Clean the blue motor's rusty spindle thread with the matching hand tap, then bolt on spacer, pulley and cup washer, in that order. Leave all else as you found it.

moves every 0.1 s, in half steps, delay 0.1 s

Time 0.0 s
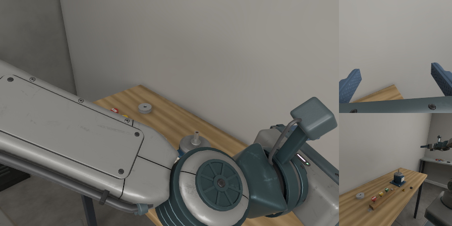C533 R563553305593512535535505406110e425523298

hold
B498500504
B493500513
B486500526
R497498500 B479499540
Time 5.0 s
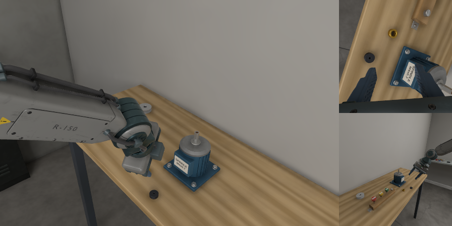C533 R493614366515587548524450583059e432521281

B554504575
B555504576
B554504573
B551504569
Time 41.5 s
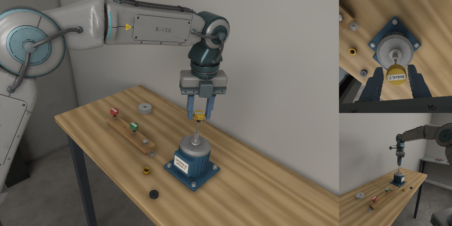C533 R525594386500600500598500518038e447532346

R500500500497380500500
R503500500498380499500
R500500500498382499500
R497500500498382499500
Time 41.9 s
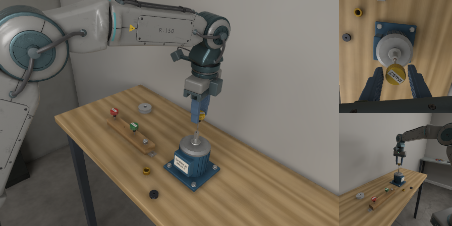C533 R525595385500600501549500587038e449532342

R500500500497380498500
R500500500497380498500
R500500500498380499500
R500500500497382500500
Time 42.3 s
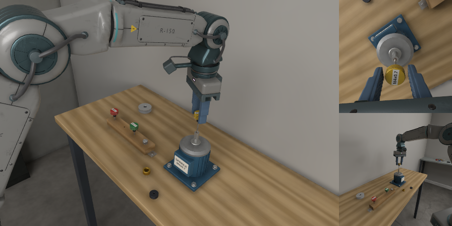C533 R525595385500600500463500593038e450531339

R500500500498382499500e513502482
R500500500498380499500
R500498497497380498500
R500500500497382498500
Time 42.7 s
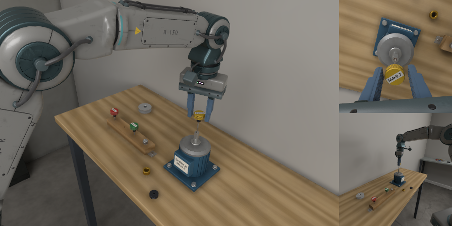C533 R525595385500600500405500531038e453532336

R500500500498382499500
R500500500498380499500
R500500500498380499500
R499500502498380499500e514502481
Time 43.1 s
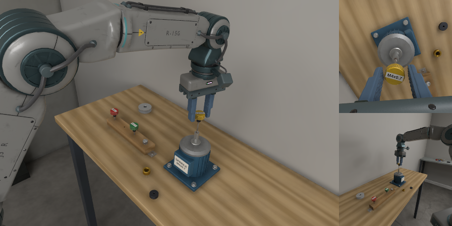C533 R525595385500600500416500446038e454532333

R500500500498382499500
R500500497498382499500
R498500499497380498500
R500500500498380496500
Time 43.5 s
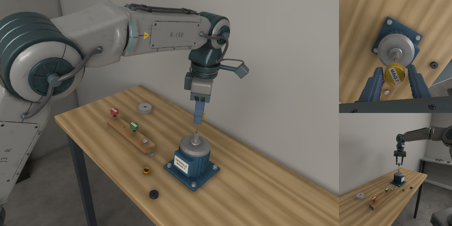C533 R525595385500600500488500401038e457533330

R500500500498390499462
R500500500500430500500
hold
hold
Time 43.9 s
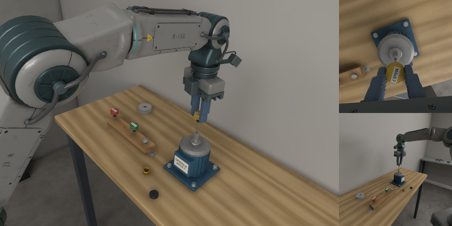C533 R525595385500600500550500414028e459533327

R500498500500500500500
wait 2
R500500500502550501500
R500500500502598501500
R500500500502618501500
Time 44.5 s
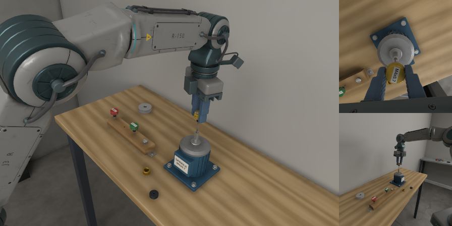C533 R525595385500600500528500404028e459533328

R500500500503620502500e490498510
R500500500503620502500
R501500498504620501500
R500500497504620501500
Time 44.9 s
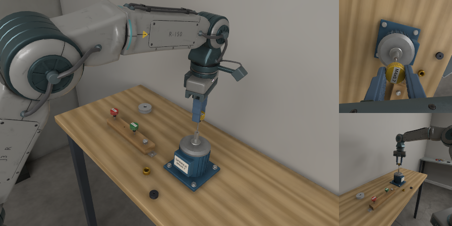C533 R525595386500600499445499417028e457533331

R500500497504620501500
R500500497502620501500
R498500496502620501500
R498500496502620501500
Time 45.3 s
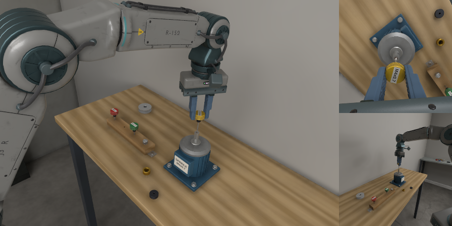C533 R525595386500600500401500490028e454532334

R498500496503622502500e492498507
R495500496503622502500
R495500496503620502500
R495500496502620504500
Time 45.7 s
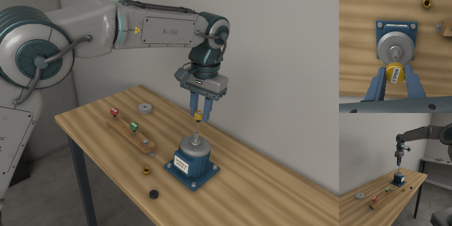C533 R525595386501600500430500571028e452531337

R494500498502620504500
R494500498503620502500
R494500498503620502500
R494500501505620504500
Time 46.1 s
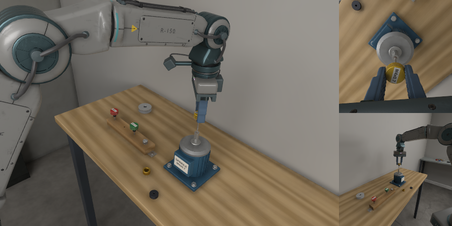C533 R526595385501600499510501599028e450532340

R494500501506620502500
R494500501504620501500e492498507
R496500502504620501500
R496500502504620501500
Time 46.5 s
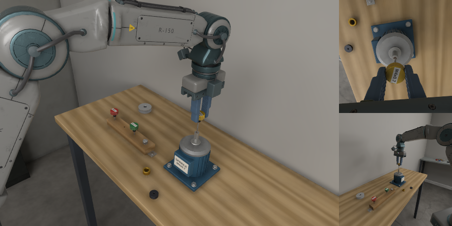C533 R525595385500600499583501555028e448532343

R496500502504620501500
R498500503503618500500
R498500503503618500500
R498500503503620500500
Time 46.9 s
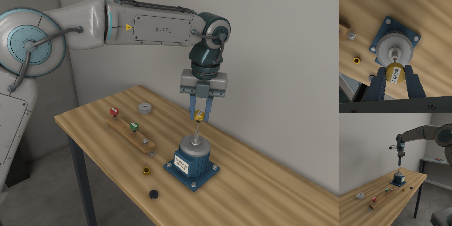C533 R525595385500600499596500471028e447532347

R499498504503612500500
R499498504503572500500
R500498503503520500510
R500498503501456498500
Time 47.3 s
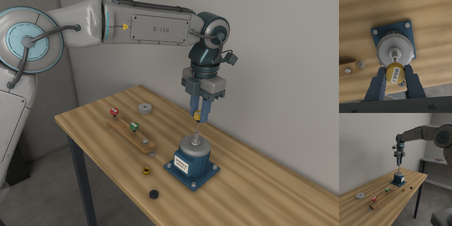C533 R525595385500600499559500420028e445533350

R500500503500406500500e508494479
R500500500500384500500
R501500498498380499500
R498500499498380499500
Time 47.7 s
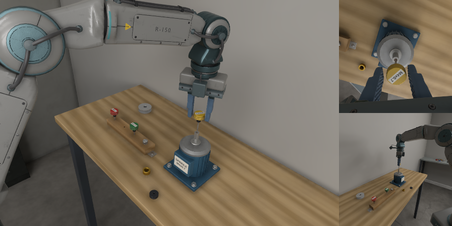C533 R525595386500600500597500474038e446532347

R500500500498382499500
R500500500498382499500
R500500500498380499500
R500500500497380500500
